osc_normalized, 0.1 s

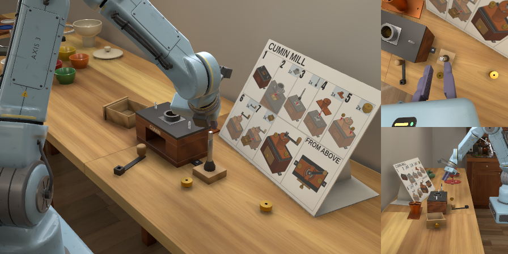R 526 12 154, 49 30 -82, 53 -85 0, 23. Base. Camera -148 -772 672, 55 70 -45, 79 -61 1

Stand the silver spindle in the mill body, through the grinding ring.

[-0.002, -0.003, 0.001, 0.001, -0.003, -0.006, 0.35, 0.000, 0.000, 0.000]
